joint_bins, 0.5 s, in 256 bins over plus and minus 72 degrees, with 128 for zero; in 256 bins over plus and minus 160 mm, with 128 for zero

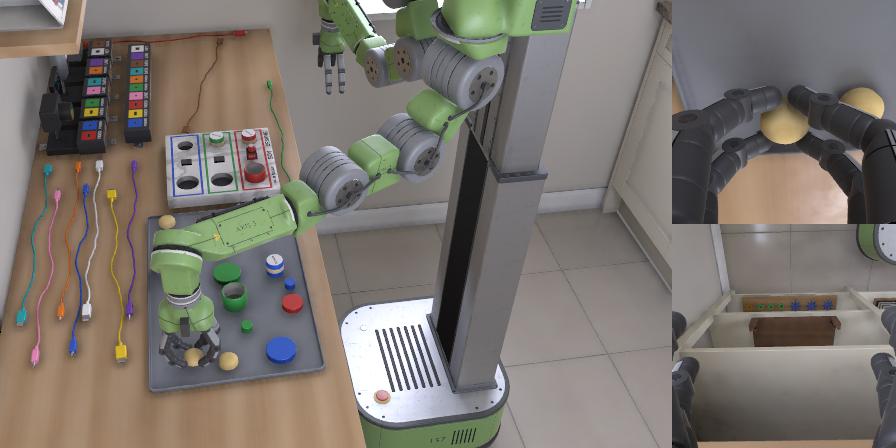R joints 73 -29 72 65 127 138 -36, 188 -541 -4, 0 0 -100, 0 100 0, 126, tips 18 -74 147, 18 74 147, -18 74 147, -18 -74 147. L joints 25 41 37 17 39 -116 9, 613 450 37, 0 -1 -100, -100 7 0, 3, tips 19 10 145, 18 -9 144, -18 -16 146, -18 17 146. Torso joints 727. Base. Camera 546 1385 1157, -15 -74 -66, -98 17 3

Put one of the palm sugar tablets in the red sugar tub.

128 128 128 128 128 128 128 255 128 128 128 128 128 128 128 128 128 128 128 128 114 89 176 135 142 104 134 0 128 128 128 128 128 128 128 128 128 128 128 128 128 128 128 128
